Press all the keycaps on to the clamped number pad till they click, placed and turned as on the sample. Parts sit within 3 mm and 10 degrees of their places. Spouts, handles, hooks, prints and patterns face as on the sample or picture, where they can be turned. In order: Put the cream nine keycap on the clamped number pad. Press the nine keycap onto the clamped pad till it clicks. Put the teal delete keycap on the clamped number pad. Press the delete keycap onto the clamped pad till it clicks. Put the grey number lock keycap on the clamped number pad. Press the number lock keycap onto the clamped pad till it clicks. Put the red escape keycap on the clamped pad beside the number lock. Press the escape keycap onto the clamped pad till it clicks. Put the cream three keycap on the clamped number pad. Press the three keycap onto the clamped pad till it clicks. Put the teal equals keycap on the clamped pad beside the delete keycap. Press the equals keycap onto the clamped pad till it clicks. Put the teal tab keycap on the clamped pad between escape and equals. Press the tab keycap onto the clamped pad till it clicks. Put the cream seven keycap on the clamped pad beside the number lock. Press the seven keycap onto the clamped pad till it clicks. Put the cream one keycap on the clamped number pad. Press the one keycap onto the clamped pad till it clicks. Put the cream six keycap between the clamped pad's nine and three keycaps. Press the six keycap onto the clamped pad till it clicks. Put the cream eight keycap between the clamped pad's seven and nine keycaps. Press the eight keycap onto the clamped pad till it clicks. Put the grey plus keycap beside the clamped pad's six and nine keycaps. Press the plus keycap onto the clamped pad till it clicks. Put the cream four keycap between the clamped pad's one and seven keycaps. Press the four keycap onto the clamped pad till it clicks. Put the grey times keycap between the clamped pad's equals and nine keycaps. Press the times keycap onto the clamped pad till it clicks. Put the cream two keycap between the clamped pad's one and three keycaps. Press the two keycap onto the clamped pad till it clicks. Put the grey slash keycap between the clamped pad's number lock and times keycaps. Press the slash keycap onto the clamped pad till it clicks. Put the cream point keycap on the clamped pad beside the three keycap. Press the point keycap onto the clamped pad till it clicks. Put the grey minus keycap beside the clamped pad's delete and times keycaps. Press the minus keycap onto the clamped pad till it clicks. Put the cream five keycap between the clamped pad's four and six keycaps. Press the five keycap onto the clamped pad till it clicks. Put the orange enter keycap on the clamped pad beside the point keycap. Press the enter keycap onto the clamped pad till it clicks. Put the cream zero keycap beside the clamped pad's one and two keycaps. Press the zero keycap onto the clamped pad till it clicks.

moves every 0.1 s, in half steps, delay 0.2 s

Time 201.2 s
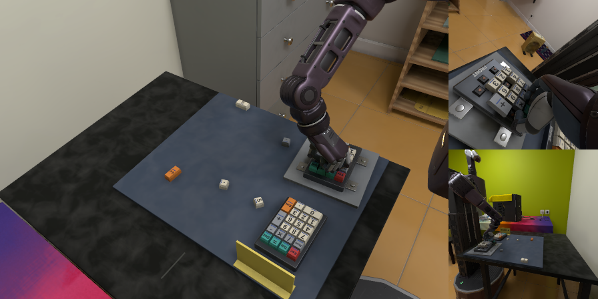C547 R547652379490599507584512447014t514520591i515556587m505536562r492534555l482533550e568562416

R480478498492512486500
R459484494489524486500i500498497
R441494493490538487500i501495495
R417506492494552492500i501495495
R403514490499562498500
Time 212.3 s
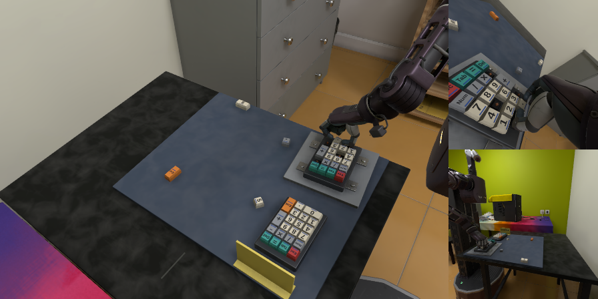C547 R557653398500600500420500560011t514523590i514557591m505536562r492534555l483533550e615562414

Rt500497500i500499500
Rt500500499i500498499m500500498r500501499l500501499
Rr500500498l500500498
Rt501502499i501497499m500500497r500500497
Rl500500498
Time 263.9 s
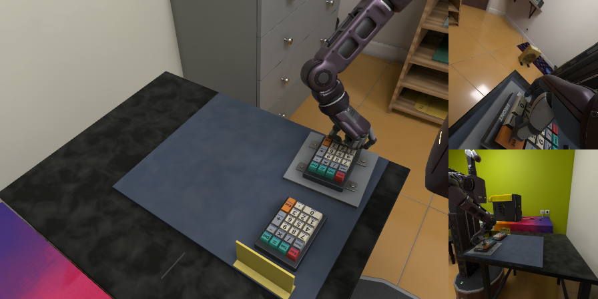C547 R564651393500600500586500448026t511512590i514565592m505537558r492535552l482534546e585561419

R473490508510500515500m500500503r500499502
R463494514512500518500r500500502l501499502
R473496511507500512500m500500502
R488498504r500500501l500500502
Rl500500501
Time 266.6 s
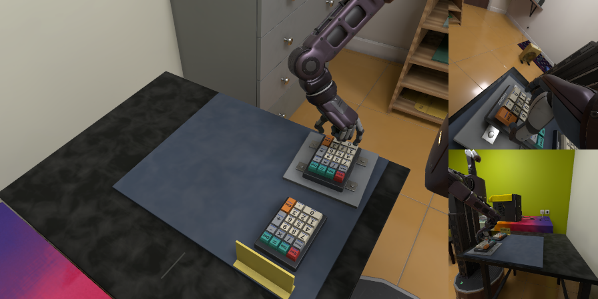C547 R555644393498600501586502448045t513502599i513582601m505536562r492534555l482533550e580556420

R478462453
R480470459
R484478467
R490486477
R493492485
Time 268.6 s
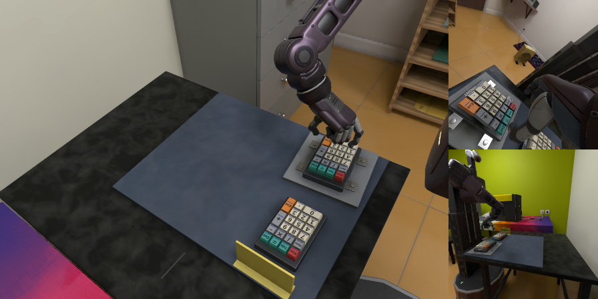C547 R548631379500600500586501448042t513502599i512576599m505536562r492534555l482533550e570550419

done
